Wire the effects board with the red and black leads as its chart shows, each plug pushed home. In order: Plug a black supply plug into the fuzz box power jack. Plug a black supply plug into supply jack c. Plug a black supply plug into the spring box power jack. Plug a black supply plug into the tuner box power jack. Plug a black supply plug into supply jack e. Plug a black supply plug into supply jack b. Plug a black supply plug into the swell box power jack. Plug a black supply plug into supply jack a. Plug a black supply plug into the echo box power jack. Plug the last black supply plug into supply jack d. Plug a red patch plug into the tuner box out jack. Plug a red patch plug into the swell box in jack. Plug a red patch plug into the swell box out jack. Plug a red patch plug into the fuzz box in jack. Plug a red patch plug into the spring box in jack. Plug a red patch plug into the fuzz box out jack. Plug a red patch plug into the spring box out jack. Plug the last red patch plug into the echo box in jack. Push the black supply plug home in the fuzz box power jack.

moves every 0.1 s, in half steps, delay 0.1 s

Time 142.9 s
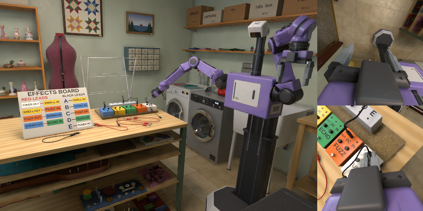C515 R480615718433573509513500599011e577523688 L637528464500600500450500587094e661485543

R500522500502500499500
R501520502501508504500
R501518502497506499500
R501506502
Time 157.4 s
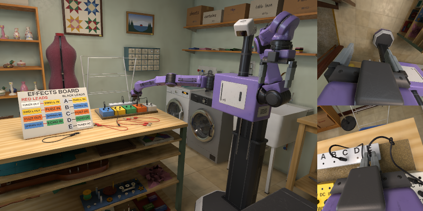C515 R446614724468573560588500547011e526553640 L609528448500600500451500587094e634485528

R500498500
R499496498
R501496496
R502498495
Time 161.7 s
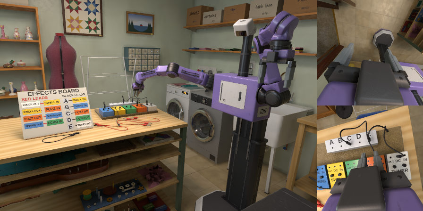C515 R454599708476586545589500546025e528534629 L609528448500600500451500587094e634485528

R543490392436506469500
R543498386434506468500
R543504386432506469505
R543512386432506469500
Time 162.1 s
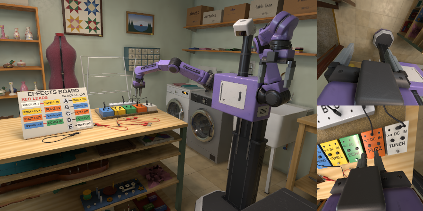C515 R461597690494599512590500543030e531525635 L609528449500600500451500587094e634485528

R542526388431508471500e504518556
R539542393431506471500e500538555
R539560398431506471500
R535574401431506473500
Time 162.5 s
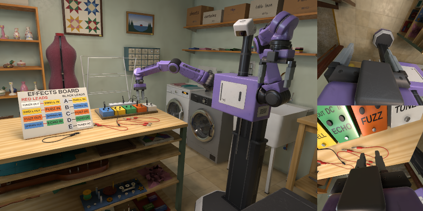C515 R468602671511596473592500539030e532527643 L609528449500600500451500587094e634485528

R532578409434508474500
R529574418439506477500
R524558435449506482500
R518542454462504488500
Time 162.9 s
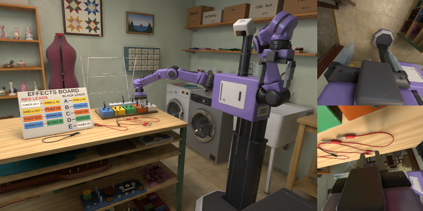C515 R474615656524577441593499536030e531540652 L609528449500600500451500587094e634485528

R512524473477504493500
hold
hold
hold
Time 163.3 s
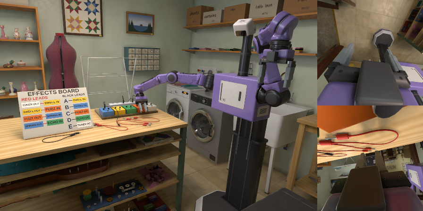C515 R476620651526567431594500534030e531549655 L609528449500600500451500587094e634485528

hold
B503500500
B513500500
B527500500
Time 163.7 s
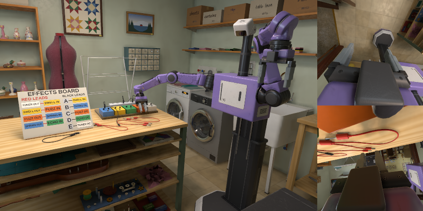C515 R475619651525567430594500534030e531549655 L609527448500600500451500587094e633485528

R494504496 B541500500
B551500500
B559500500
B563500500
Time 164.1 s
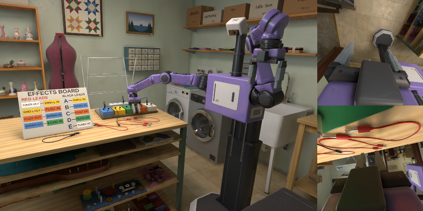C515 R460620642525567430594500534030e517549648 L593528439500600500450500587094e620485520

B562500500
B558500500
B550500500
B540500500
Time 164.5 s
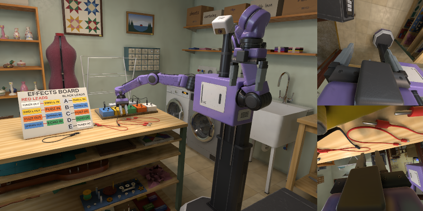C515 R437620629526567430594500534030e495549635 L570528426500600500450500587094e598485507

B527500500
B513500500
hold
hold
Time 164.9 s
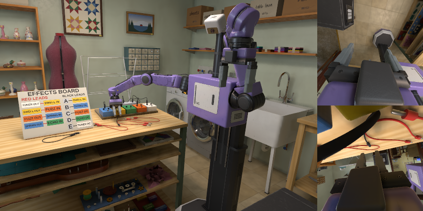C515 R428620624526567431594499534030e484549629 L561528421501600500451500587094e587485501

hold
hold
hold
R499504492500498500497
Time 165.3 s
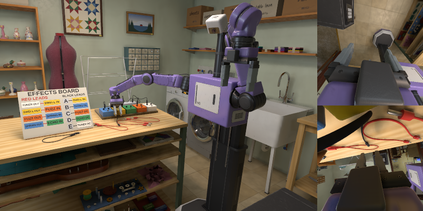C515 R429620624526567430594500534030e485549629 L562528422500600500450500587094e587485501

R506508485500496500500
R509518471500492500500
R511528458500488500500
R509536448500484500500
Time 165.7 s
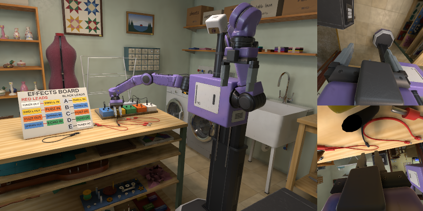C515 R430622621528567431593500537027e484549628 L563528422500600500450500587094e587485501

R511540445500484500500
R511538454500486500500
R511534464
R507524478
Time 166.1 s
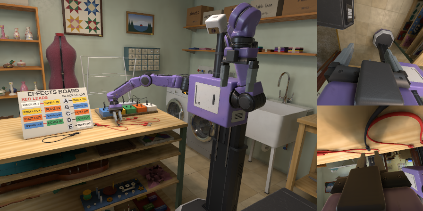C515 R432628613534567434589500545027e482550622 L562528422500600500450500587094e587485501

R505518490500498500500
hold
hold
hold
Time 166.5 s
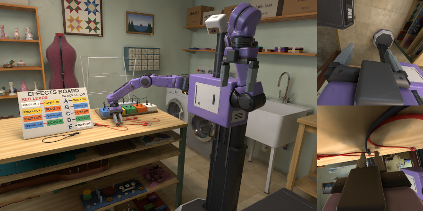C515 R433631611535567434589500546027e481552621 L562528422500600500450500587094e587485501

hold
R496498499
R494498500501500502500
R494498500
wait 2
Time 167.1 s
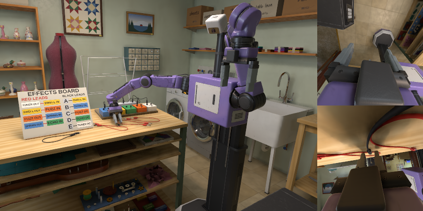C515 R432631611534567434589500546027e481552621 L562528422500600500450500587094e587485501

hold
R500500500500500500485
R500504500
R500510500
R500518500
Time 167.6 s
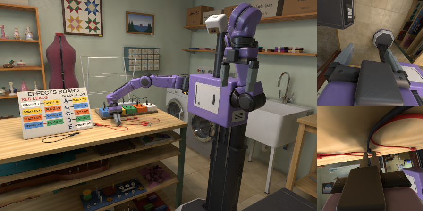C515 R432631611534567434589500546012e481552621 L563528422500600500450500587094e587485501

R500516500
hold
R500504500500500500497
R500504500500500500494
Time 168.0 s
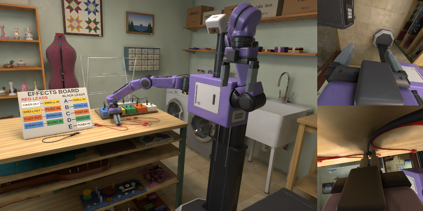C515 R432633611534567434589500546012e481555621 L563528422500600500450500587094e587485501

R500504500500500500494
R500500500500500500495
R500492500
R500480500
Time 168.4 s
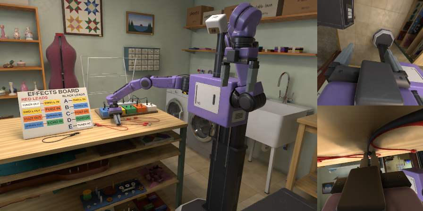C515 R432633611534567434588500547011e481555621 L563528422500600500450500587094e587485501

R501458502
R502438506503498501500
R502424518511492507500e506420485
R503418533521486512500e507408478
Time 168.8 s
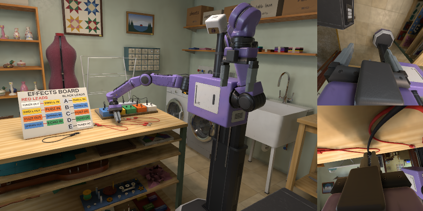C515 R432626611534568435588501547011e482549621 L562528422500600500450500587094e587485501

R503422556534480518500
R505428575543474525500
R504434592550470534500
R503434601554466539500
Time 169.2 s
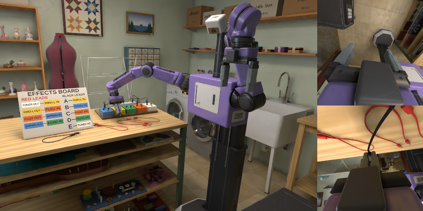C515 R432613621531583453582501557011e483533617 L562528422500600500450500587094e587485501

R501434606555466542500
R497434607554466545500e535418429
R494434606551468548500e537428434
R493436608549470549500e538436445
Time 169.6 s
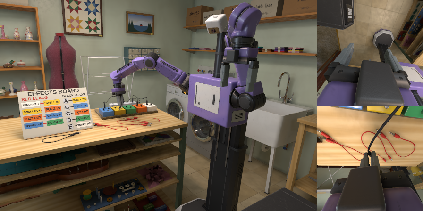C515 R432602638513598485569502572011e489516607 L563528422500600500450500587094e587485501

R489444614547482549500e533450461
R485456622546496548500
R478474632545516546500
R473488643545530544500
